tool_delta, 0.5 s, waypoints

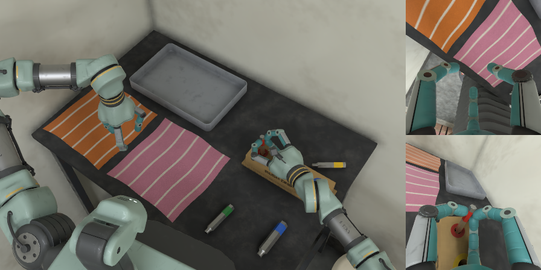R 116 1047 737, -47 17 87, 88 3 47, 7, tips 0 -19 133, 5 5 132, -8 5 132. L -263 984 720, 0 100 0, 84 0 54, 60, tips 0 38 147, 33 -19 147, -33 -19 147. Base. Camera 1153, -4 81 58, 100 5 0

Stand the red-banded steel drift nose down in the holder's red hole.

R493500501500499500493t500504498i497496497m502498498 L501500500500499500501t500500500i500500500m500500500 B500500500
